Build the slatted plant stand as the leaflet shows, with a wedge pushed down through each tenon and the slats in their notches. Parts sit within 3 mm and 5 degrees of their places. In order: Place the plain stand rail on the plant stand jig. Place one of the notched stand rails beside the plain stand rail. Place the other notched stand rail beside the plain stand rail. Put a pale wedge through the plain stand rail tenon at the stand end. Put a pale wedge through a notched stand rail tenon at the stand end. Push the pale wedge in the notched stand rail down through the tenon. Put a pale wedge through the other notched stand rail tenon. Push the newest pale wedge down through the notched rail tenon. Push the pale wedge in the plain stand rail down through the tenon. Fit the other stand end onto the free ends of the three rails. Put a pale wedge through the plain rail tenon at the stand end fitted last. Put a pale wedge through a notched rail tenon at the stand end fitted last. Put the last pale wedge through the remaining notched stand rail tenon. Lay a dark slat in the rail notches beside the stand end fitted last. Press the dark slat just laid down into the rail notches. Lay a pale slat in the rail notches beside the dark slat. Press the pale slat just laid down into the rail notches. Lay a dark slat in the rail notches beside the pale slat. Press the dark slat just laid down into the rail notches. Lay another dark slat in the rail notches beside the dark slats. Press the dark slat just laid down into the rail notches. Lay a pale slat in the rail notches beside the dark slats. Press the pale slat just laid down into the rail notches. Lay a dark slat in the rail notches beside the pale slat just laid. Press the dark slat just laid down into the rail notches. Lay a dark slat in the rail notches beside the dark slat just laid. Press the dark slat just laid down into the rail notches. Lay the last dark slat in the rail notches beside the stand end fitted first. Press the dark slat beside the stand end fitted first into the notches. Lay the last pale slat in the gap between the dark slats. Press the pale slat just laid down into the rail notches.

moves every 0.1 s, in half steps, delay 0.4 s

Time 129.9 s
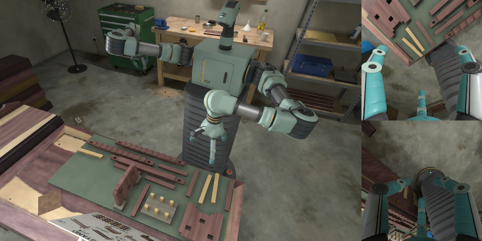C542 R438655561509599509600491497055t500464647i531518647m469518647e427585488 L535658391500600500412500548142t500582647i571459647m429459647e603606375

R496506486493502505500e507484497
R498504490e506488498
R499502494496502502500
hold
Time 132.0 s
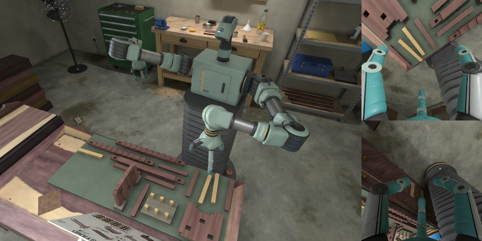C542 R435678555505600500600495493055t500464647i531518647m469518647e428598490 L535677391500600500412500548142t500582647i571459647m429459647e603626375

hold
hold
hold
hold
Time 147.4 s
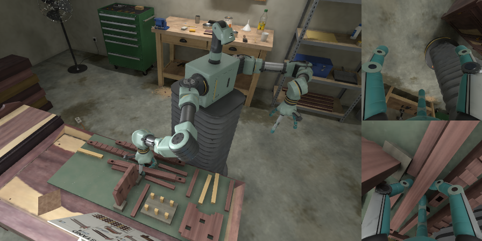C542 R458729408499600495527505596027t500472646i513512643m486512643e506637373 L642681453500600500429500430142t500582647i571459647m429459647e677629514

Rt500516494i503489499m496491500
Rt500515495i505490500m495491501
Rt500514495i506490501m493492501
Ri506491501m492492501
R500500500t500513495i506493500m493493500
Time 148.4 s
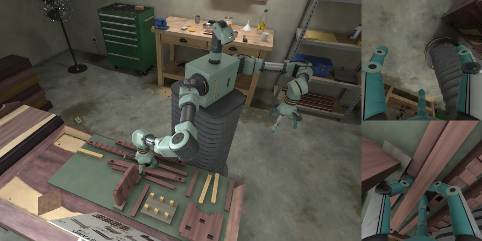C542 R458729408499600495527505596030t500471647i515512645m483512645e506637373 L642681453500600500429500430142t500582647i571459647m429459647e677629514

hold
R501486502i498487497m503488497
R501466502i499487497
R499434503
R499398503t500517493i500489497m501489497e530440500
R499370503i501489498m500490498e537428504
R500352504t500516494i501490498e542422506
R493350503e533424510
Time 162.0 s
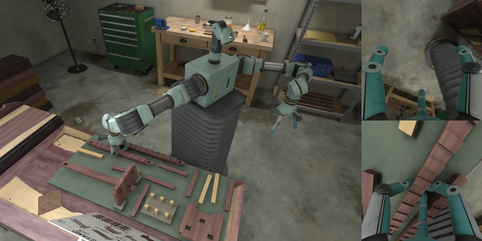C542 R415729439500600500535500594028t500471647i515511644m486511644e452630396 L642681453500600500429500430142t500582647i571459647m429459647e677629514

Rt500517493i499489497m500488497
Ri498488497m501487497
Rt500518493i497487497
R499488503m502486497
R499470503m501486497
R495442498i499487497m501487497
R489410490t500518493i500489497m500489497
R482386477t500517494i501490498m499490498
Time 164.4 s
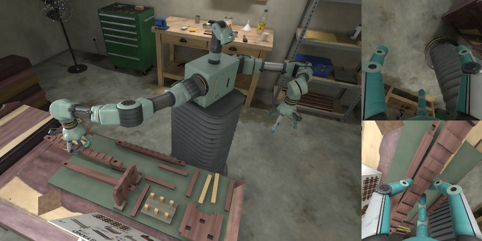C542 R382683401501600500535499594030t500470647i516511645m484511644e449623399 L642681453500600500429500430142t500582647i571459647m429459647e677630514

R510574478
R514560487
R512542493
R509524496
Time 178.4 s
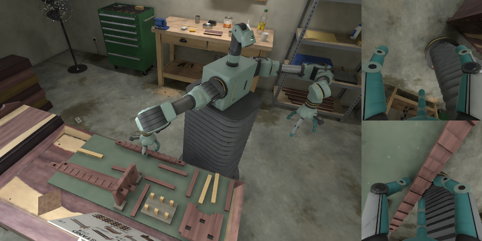C542 R459729439501600500536500593056t500464647i531518646m469518647e476622392 L666681448500600500429500430142t500582647i571459647m429459647e701630508

Rt500501500i499499500m502499500
Rt500502500i498499500m502499500
Rt500509498i491495498m509495498
Rt500515495i484490493m516490493
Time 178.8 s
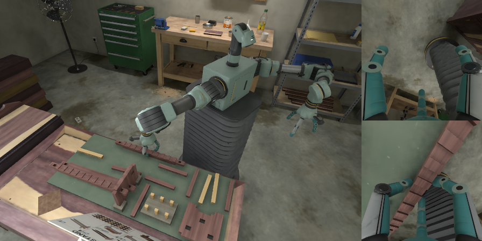C542 R459729439500600500536500593042t500471647i525515646m475515647e476622392 L666681448500600500429500430142t500582647i571459647m429459647e701630508

Rt500518492i481488490m519488490
Rt500518492i488489493m513489492
Rt500520492i493489496m507488496
Rt500519493i497489498m502488498
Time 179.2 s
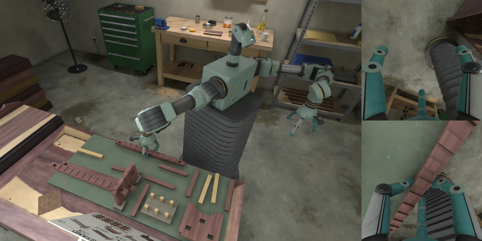C542 R459729439500600500536500593033t500472647i519513645m481514645e476622392 L666681448500600500429500430142t500582647i571459647m429459647e701630508

Ri498488498m501487498
Rt500518493i499488497m500487497
Rt500516494i502489498m498488498
Rt500515494i504490499m495490499
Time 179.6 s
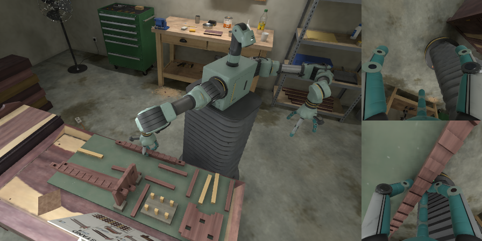C542 R459729439500600500536500593026t500472647i513512643m488513643e476622392 L666681448500600500429500430142t500582647i571459647m429459647e701630508

R499486503t500514495i506491500m493491500
R499466503i506492500
R490436498
R475406493t500516494i503490499m498490499
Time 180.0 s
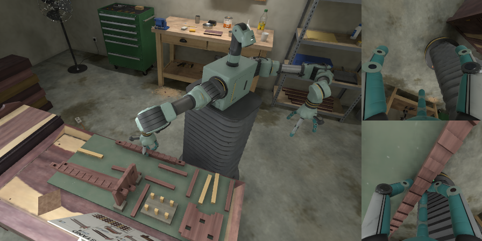C542 R459729440500600500536500593026t500471647i513512643m487512643e476622392 L666681448500600500429500430142t500582647i571459647m429459647e701630508

R456382484t500517493i500489498m500489498
R439372479t500518493i500488498
R425372473i500489498
R415380469
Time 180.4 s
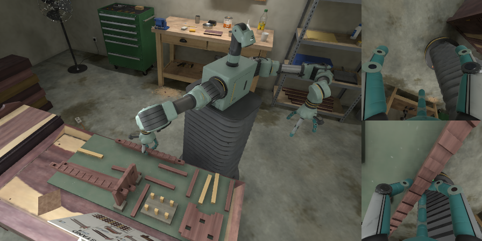C542 R457721439500600500536500593030t500471647i516512644m484511644e479617391 L666681447500600500429500430142t500582647i571459647m429459647e701630508

R403390468t500517493i501490498m499490498
R391406464
R379424463t500517494i501491499m498491499e473516514
R368446461e454556513
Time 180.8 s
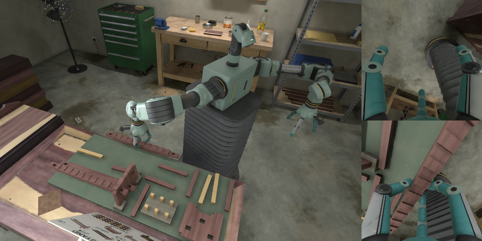C542 R446701434500600500536500593030t500471647i516511644m484511644e485607389 L666681448500600500429500430142t500582647i571459647m429459647e701630508

R362464462e436588519
R357480461497500499500t500515495i493494496m507494496e424616531
R371490464i494495496m506495496e427626538
R399496472t500514495i495495497m505495497e434622544
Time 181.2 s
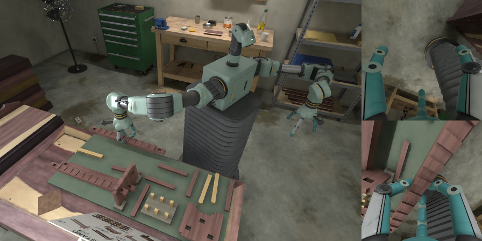C542 R427688428501600500536500593030t500470647i517511645m484511644e482608391 L666681448500600500429500430142t500582647i571459647m429459647e701630508

R425498478i497494498m503493498
R440498482t500512496i499493498m501493498e453606548
R445500484498498501500
R442504486m501493498
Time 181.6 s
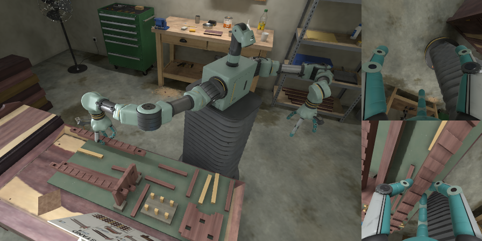C542 R406686421502600500536499593028t500471647i514512644m486513644e470627397 L666681447500600500429500430142t500582647i571459647m429459647e701630508

R435510485t500512496i500494499m500493499
R429516481
R438532477i500493499
R452554475
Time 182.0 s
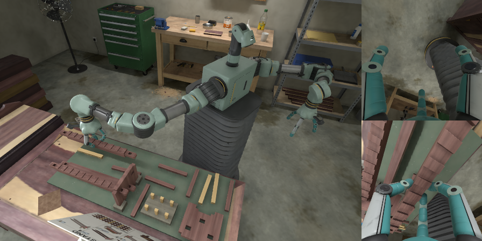C542 R396686418502600501535499594028t500471647i515512644m486512644e462643406 L666681448500600500429500430142t500582647i571459647m429459647e701630508

R476572474
R497578477 L501498502
R508566483496500502500
R512546488t500511496i501494499m499493499
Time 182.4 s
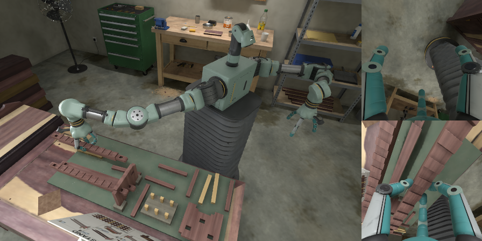C542 R386692414503600501535498594029t500471647i515512644m485512644e453644421 L666681448500600500429500430142t500582647i571459647m429459647e701630508

R508524494
R504510500i502494499
hold
hold
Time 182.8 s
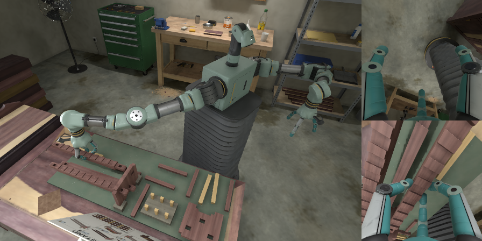C542 R386704410502600500535499594029t500471647i515512644m485512644e454649421 L666681447500600500429500430142t500582647i571459647m429459647e701630508

Rt500512496i500494499m500493499
Rt500513496i500493499
Rt500513495m501492498
Rm500492498
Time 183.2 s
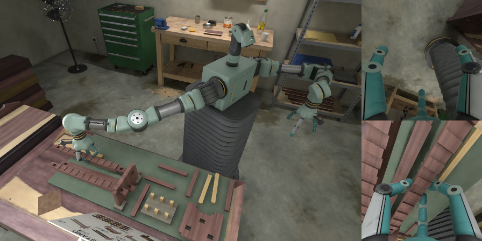C542 R387706410502600500535500594029t500471647i515512644m485512644e455650420 L666681448500600500429500430142t500582647i571459647m429459647e701630508

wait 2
Rt500512496i501494499m499493499
hold
R505496502
R510498502
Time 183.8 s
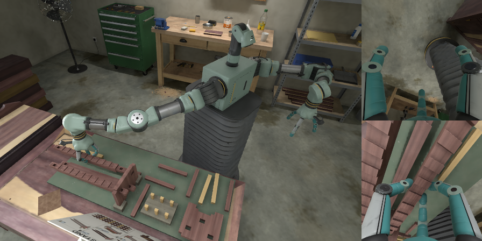C542 R387706410502600500535500594029t500471647i515512644m485512644e455650420 L666681448500600500429500430142t500582647i571459647m429459647e701630508

R513498501501500502500
R515498500
R514496498
R515496500
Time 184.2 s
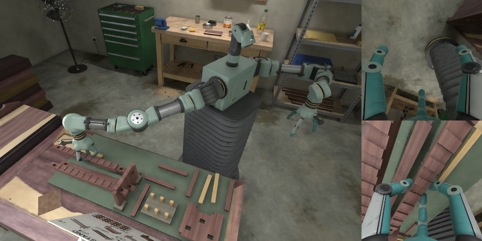C542 R387706410502600500535500594029t500471647i515512644m485512644e455651419 L666681448500600500429500430142t500582647i571459647m429459647e701630508

R514494498
R514496498
R514494498
R515494496t500513495i499492498m499492499
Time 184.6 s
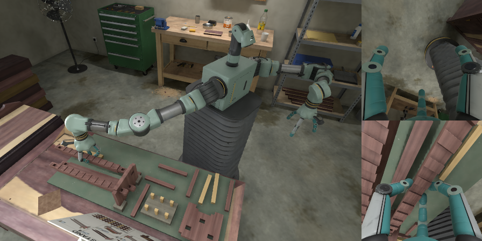C542 R389707410501600500535500594029t500471647i515512644m485512644e458652414 L666681447500600500429500430142t500582647i571459647m429459647e701630508

hold
Rt500514495i496492497m500491498
Ri495492497
R501496502t500515495
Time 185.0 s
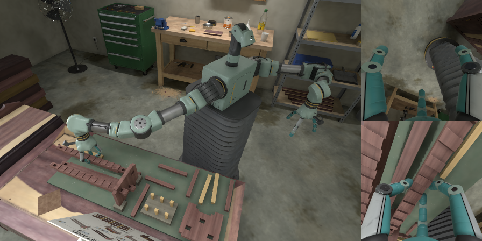C542 R391707409501600500535499594030t500471647i518512645m485512644e460652410 L666681448500600500429500430142t500582647i571459647m429459647e701630508

Ri494492496
hold
R503494501
hold
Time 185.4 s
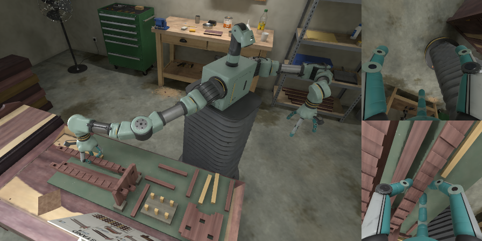C542 R392707409501600500535499594030t500471647i518512645m486512644e461651409 L666681448500600500429500430142t500582647i571459647m429459647e701630508

hold
R496496502
R491496504
R488496507
R489494509t500514495i494495497m504494497
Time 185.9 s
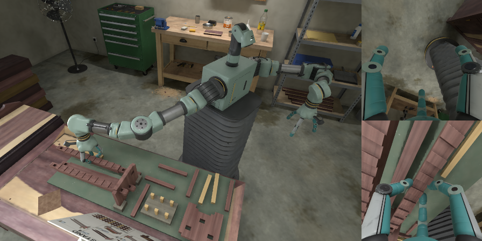C542 R391707409501600500535499594030t500471647i517512644m486512644e461652410 L666681448500600500429500430142t500582647i571459647m429459647e701630508

R492494508
hold
Ri497493498
hold
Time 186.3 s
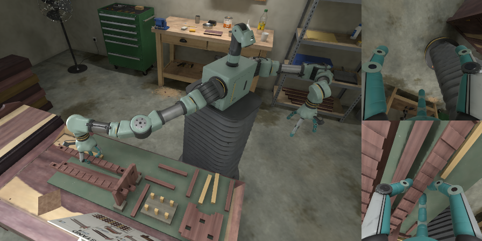C542 R390707410501600500535499594029t500471647i516512644m485511644e459652413 L666681448500600500429500430142t500582647i571459647m429459647e701630508

Rt500512496i500494499m502493498
Rt500511496i501494499m501494498
Ri500496499m499494499
Rt500507497i501501500m499493499
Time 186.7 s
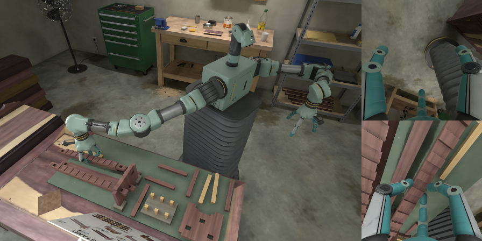C542 R389707410501600500535499594027t500472647i514512644m486513644e458652414 L666681448500600500429500430142t500582647i571459647m429459647e701630508

Rt500505499i501502501m501493499
Rt500504499m505493497
R501498502t500497502i507504504m495502503
Rm494504503
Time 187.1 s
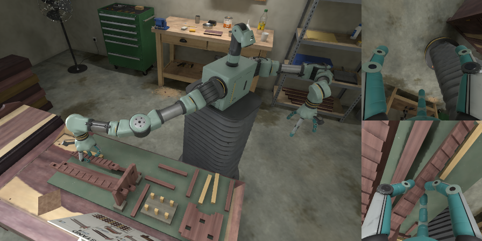C542 R389707410501600500535499594026t500475646i514508643m483514645e458652414 L666681448500600500429500430142t500582647i571459647m429459647e701630508

Rt500497501i505503502
hold
hold
hold
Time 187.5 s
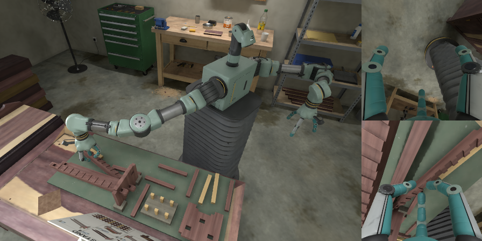C542 R389706410501600500535500594029t500476647i520511646m481510646e458652414 L666681448500600500429500430142t500582647i571459647m429459647e701630508

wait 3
R506502508500510500500t500496500i504502500m496503500
R513506516500518500500t500491500i508504500m492505500
R523520523500530500500i507504500
R526534526501536502500
R526540524501534502500
R520538522501528502500
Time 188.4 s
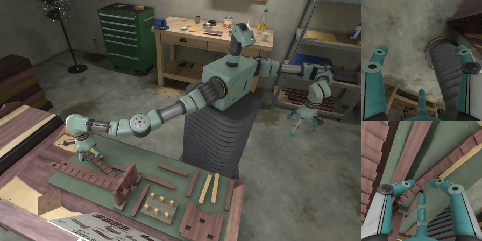C542 R390707410501600500537499593037t500473647i523513647m477513646e459652412 L666681448500600500429500430142t500582647i571459647m429459647e701630508

R515534515500520500500
R512534512500516500500
R508532508
R505524507
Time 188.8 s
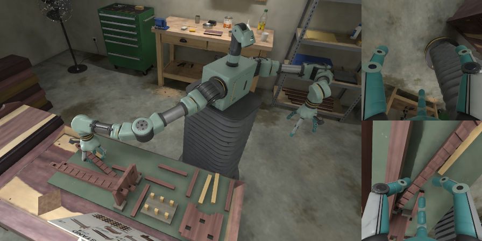C542 R394713414500600500554500584051t500467647i529517647m471517646e463654407 L666681447500600500429500430142t500582647i571459647m429459647e701630508

R502514504
hold
hold
hold
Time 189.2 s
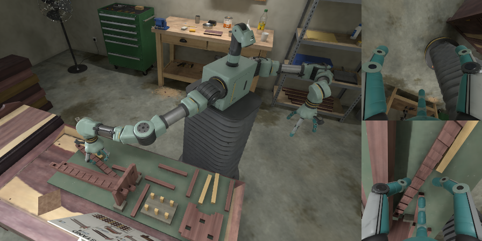C542 R396718415500600500561500579051t500466647i529517647m471517646e464656406 L666681448500600500429500430142t500582647i571459647m429459647e701630508

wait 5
R499516503
R499532503
R499546503500502500500
R498542501
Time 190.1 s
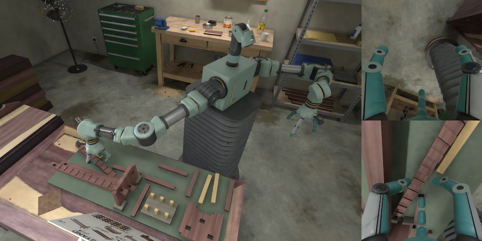C542 R396720415500600500561500579051t500466647i529517647m471517646e465657406 L666681448500600500429500430142t500582647i571459647m429459647e701630508

R493530505
R489516509
R485504515
R485500515
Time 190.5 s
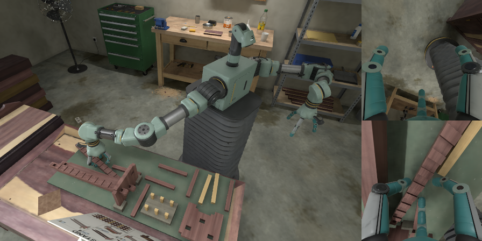C542 R396726415500600500562500579051t500466647i529517647m471517646e464661408 L666681448500600500429500430142t500582647i571459647m429459647e701630508

hold
R494498507
hold
Rt500504500i497498500m503498500
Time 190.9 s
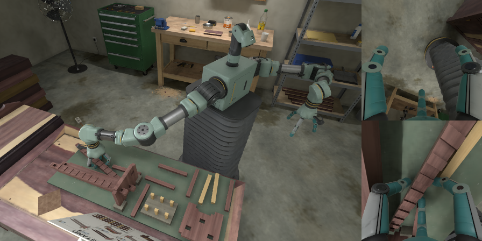C542 R393728417500600500562500579051t500466647i529517646m471517646e463662411 L666681448500600500429500430142t500582647i571459647m429459647e701630508

Rt500505500i496498500m504498500
Rt500505500i496498500m504498500
Rt500505500i496498500m504498500
Rt500499500i496498500m504498500
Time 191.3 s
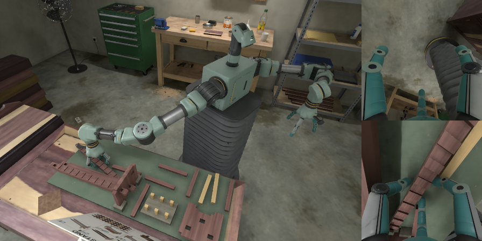C542 R393728417500600500562500579049t500467647i528516646m472516646e462663412 L666681448500600500429500430142t500582647i571459647m429459647e701630508

Rt500502500i499499500m500499500
Rt500508497i493495497m507495497
Rt500515494i486491493m514491493
Rt500519493i482489491m518488491
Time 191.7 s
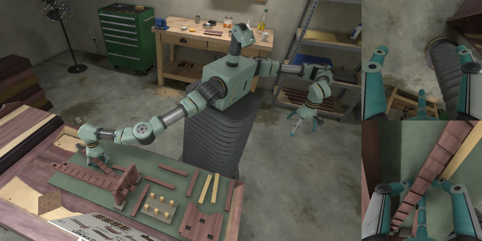C542 R393728417500600500562500579040t500470647i523514647m477514647e462663412 L666681448500600500429500430142t500582647i571459647m429459647e701630508

Rt500518493i488489493m512489493
Rt500520492i493488496m507488496
Rt500518493i498488497m503488497
Ri499488497m502488497
Rt500517494i500488498m500488498
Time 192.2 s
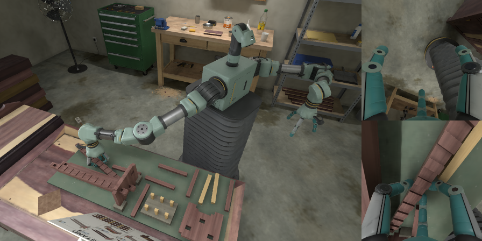C542 R393729417500600500562500579027t500472646i513513643m487513643e462663412 L666681448500600500429500430142t500582647i571459647m429459647e701630508

Rt500516494i501488498m499488498
R497494503500498500500t500516494i503489499m497489499
R493488505t500515494i504490499m496489499
R488482507500492500500i505490499m495490499
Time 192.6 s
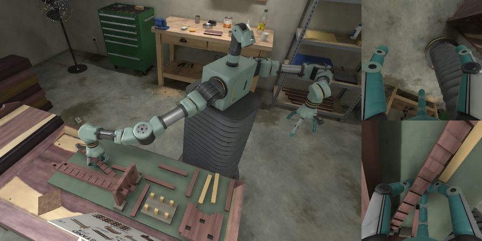C542 R393728417500600500562500579026t500472647i513512643m487512643e462663412 L666681448500600500429500430142t500582647i571459647m429459647e701630508

R482478510498488501500i505491500
R481472511498482501500m496491499
R482462508498482501500t500517494i503489499m498490499
R488452503500480500500t500518493i501489498m499489498
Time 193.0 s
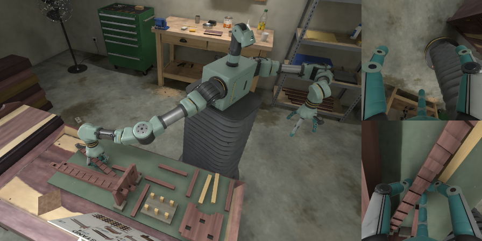C542 R392728418500600500561500579028t500470647i514511644m486511644e461662413 L666681447500600500429500430142t500582647i571459647m429459647e701630508

R492442497500480500500
R496434491500480500500
R496428486498480501500i502490498m498490498
R497430482500482500500
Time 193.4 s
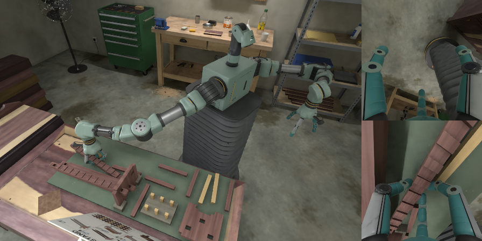C542 R389723419500600500552500585029t500470647i516511644m485511644e459660417 L666681448500600500429500430142t500582647i571459647m429459647e701630508

R497436473499484498500
R496450471499486498500
R497464473498490496500
R498476481
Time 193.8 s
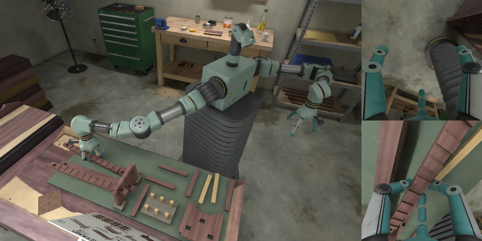C542 R388712416500600500542500591029t500470647i516511644m484511644e458655415 L666681447500600500429500430142t500582647i571459647m429459647e701630508

R498486490497496499500
hold
R501494502
R502496504500500500500
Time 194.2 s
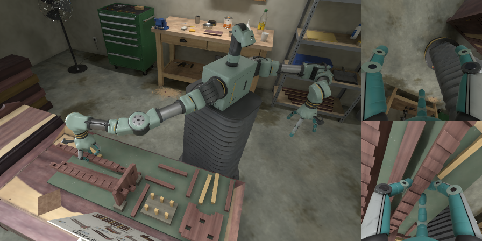C542 R388706412502600500536499593029t500470647i516511644m485511644e456650417 L666681448500600500429500430142t500582647i571459647m429459647e701630508

hold
hold
hold
hold
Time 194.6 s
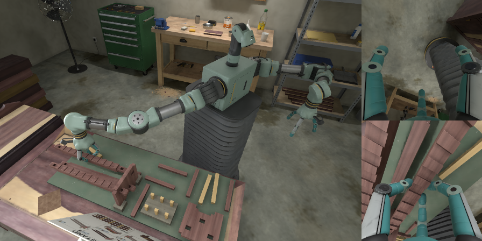C542 R387706411502600499535500594029t500470647i516511644m484511644e456650417 L666681448500600500429500430142t500582647i571459647m429459647e701630508

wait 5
R503492503
R507490501499500503500
R511490500
R514490496
R514492498
R513492499
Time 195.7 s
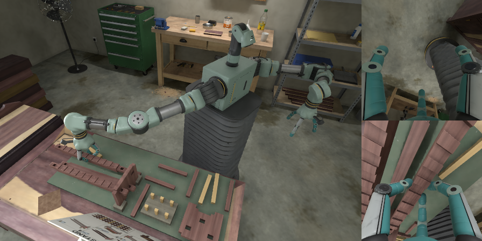C542 R388706411502600499535500594029t500470647i516511644m484511644e457650416 L666681448500600500429500430142t500582647i571459647m429459647e701630508

R513494499e510502483
R513496499e510502483
R513496499e509506485
R513496499e510498483
